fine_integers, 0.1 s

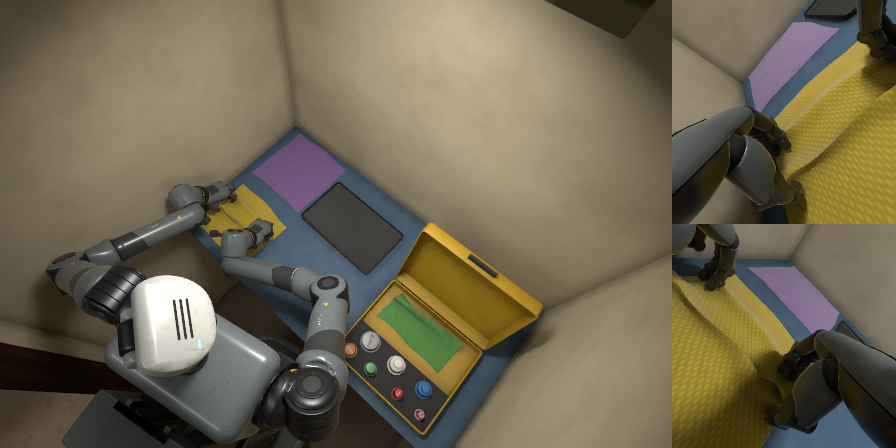R 428 224 17, -4 1 -100, 100 1 -4, 43, tips 17 17 124, 26 76 124, 6 76 124, -13 40 67. L 477 411 18, 3 14 -99, -97 24 1, 43, tips 17 -17 123, 26 -76 125, 6 -76 125, -13 -40 67. Camera 102 -263 1261, 37 21 -91, 50 -87 0
42766,22436,1740,-21914,-22034,320,4265,1712,1691,12372,2620,7600,12427,560,7611,12420,-1311,4027,6673,47654,41136,1830,-18695,23876,1427,4272,1717,-1714,12320,2621,-7628,12472,560,-7644,12463,-1311,-4025,6659

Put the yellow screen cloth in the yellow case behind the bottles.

42675,22476,1526,-21890,-21999,388,2924,1712,2641,12372,2570,6851,12477,560,6812,12470,-1338,4067,6702,47466,41210,1512,-18732,23916,1504,3004,1717,-2514,12320,2521,-6778,12472,560,-6794,12463,-1313,-4025,6670
